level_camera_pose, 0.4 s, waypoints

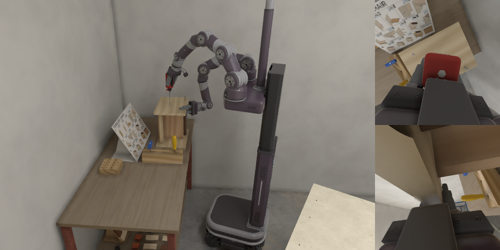R -46 861 1921, -87 0 -49, 0 100 0, 22. L -121 680 1994, -32 91 26, 67 2 74, 46. Base. Camera 1908, 0 45 89, 100 0 0
R489715730413500451500600500022 L470670748468591526567502574046 B500500500

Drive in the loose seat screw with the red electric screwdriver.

R489715730413501450501600501000 L470671748469591526567502574036
